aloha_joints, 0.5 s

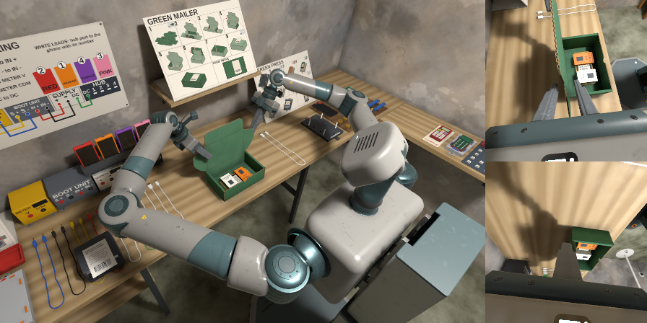R joints 87 42 -76 84 -69 82 -48, 676 -176 149, -3 53 -85, -100 0 3, 0. L joints 94 37 -84 89 114 -74 -38, 656 88 169, -3 -53 -85, -100 0 3, 37. Torso joints 597. Base. Camera -64 485 951, 54 -45 -71, -62 -78 2
[1.640, 0.643, -1.467, 1.558, 1.987, -1.288, -0.665, 0.29, 1.522, 0.738, -1.321, 1.468, -1.202, 1.427, -0.834, 0.00, 0.597, 0.000, 0.000, 0.000]

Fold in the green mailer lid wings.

[1.610, 0.619, -1.502, 1.578, 1.949, -1.221, -0.645, 0.29, 1.521, 0.737, -1.326, 1.477, -1.202, 1.417, -0.828, 0.00, 0.597, 0.000, 0.000, 0.000]
